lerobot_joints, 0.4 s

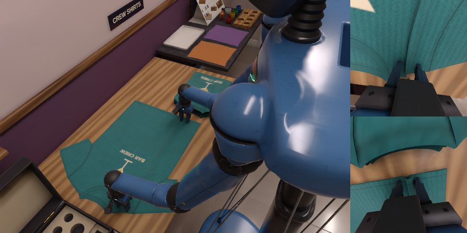R joints 25 21 54 0 -74 67, 499 -415 15, 1 0 -100, -100 4 -1, 33. L joints -2 18 59 0 -77 -91, 526 202 14, 0 -1 -100, -100 4 0, 36. Torso joints 817. Base. Camera 29 598 1144, 33 -63 -70, -90 -44 -3
{"right_j1.pos": 25.3, "right_j2.pos": 21.3, "right_j3.pos": 53.6, "right_j4.pos": 0.0, "right_j5.pos": -74.5, "right_j6.pos": 67.2, "right_grip.pos": 35, "left_j1.pos": -1.6, "left_j2.pos": 17.7, "left_j3.pos": 58.9, "left_j4.pos": 0.3, "left_j5.pos": -76.5, "left_j6.pos": -90.7, "left_grip.pos": 38, "t1.pos": 816.8, "forward.pos": 0.0, "left.pos": 0.0, "turn_left.pos": 0.0}

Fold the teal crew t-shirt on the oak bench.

{"right_j1.pos": 25.3, "right_j2.pos": 21.5, "right_j3.pos": 53.0, "right_j4.pos": 0.0, "right_j5.pos": -74.1, "right_j6.pos": 67.3, "right_grip.pos": 35, "left_j1.pos": -1.8, "left_j2.pos": 17.9, "left_j3.pos": 58.1, "left_j4.pos": -0.2, "left_j5.pos": -76.1, "left_j6.pos": -90.4, "left_grip.pos": 35, "t1.pos": 816.4, "forward.pos": 0.0, "left.pos": 0.0, "turn_left.pos": 0.0}
